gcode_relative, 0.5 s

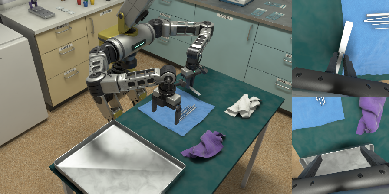R 494 -271 182, 0 0 -100, 100 -2 0, 110. L 368 137 57, 0 0 -100, -30 -95 0, 18. Base. Camera 1016 -1039 1003, -50 61 -62, 77 64 1

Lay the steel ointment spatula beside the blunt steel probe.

T2 G91 G1 X19.5 Y-32.5 Z0.6 A0.0 B0.2 C-17.6 S12.2
